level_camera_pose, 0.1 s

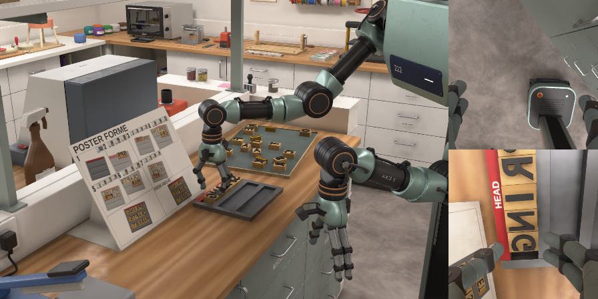R -37 706 1524, 0 100 -1, 87 0 -50, 45, tips 0 -32 146, 12 31 147, -12 31 147. L 229 654 1052, 0 100 0, -29 0 96, 126, tips 0 75 145, 12 -74 147, -12 -74 147. Base. Camera 760, 0 36 93, 100 0 0
R491677631500600499587500450045t500500500i500500500m500500500 L557663513500600500471500596126t500500500i500500500m500500500 B500500500

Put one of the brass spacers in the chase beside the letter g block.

R492674634499600499580500440045
